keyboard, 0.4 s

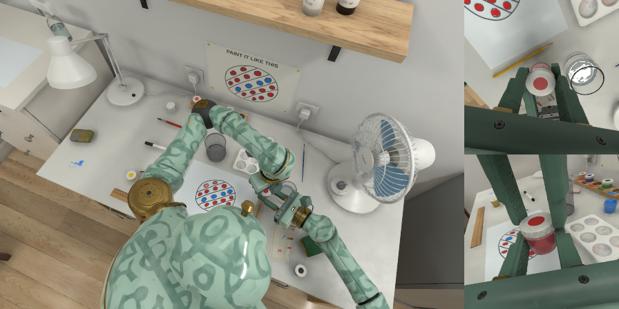R 117 820 279, -76 17 62, 63 -1 78, 31. L 114 788 283, -1 100 1, 89 0 46, 37. Base. Camera 1700, 1 89 46, 100 -1 0

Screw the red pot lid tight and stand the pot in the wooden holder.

R> x31 L> x10
